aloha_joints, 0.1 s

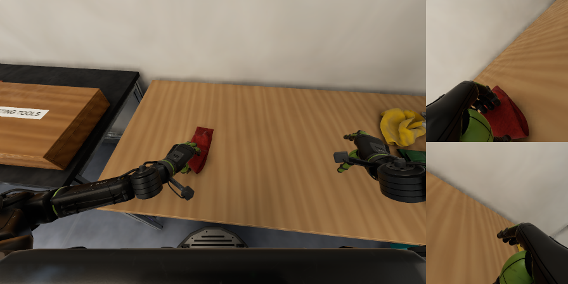R joints -6 112 -37 138 -3 -57 125, 373 -437 936, 31 -15 -94, 85 -40 35, 96, tips 15 -12 123, 21 105 124, 4 106 125, -12 107 122, -28 105 102. L joints 33 49 -73 133 -4 -58 63, 387 74 856, 31 -16 -94, -84 43 -35, 52, tips 15 -14 124, 21 -80 125, 4 -81 125, -13 -81 122, -28 -83 109. Torso joints 430. Base. Head 0 54. Camera 94 -1 1389, 58 0 -81, 0 -100 0
[0.574, 0.858, -1.275, 2.315, -0.066, -1.020, 1.107, 0.54, 0.015, -0.014, 0.124, 0.021, -0.080, 0.125, 0.004, -0.081, 0.125, -0.013, -0.081, 0.122, -0.028, -0.083, 0.109, -0.098, 1.950, -0.647, 2.400, -0.048, -0.997, 2.178, 1.00, 0.015, -0.012, 0.123, 0.021, 0.105, 0.124, 0.004, 0.106, 0.125, -0.012, 0.107, 0.122, -0.028, 0.105, 0.102, 0.430, 0.000, 0.000, 0.000, -0.001, 0.948]

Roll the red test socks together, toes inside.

[0.545, 0.830, -1.276, 2.297, -0.104, -1.058, 1.123, 0.59, 0.015, -0.011, 0.124, 0.021, -0.083, 0.125, 0.004, -0.082, 0.125, -0.013, -0.082, 0.122, -0.028, -0.085, 0.109, -0.098, 1.950, -0.647, 2.400, -0.048, -0.997, 2.178, 1.00, 0.015, -0.012, 0.123, 0.021, 0.105, 0.124, 0.004, 0.106, 0.125, -0.012, 0.107, 0.122, -0.028, 0.104, 0.102, 0.430, 0.000, 0.000, 0.000, -0.001, 0.948]
